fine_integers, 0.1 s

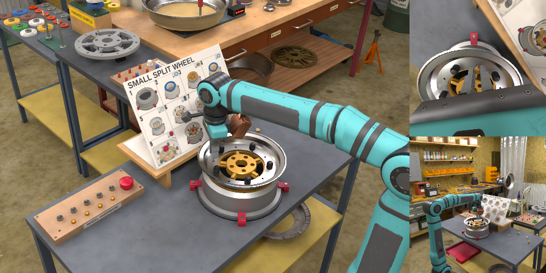R 550 201 118, -1 0 -100, 97 -22 -1, 13. Base. Camera -378 736 986, 70 -38 -60, -46 -89 2
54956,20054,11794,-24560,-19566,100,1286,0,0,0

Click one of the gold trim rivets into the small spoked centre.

54934,20035,11075,-24558,-19562,99,799,-10,-5,1
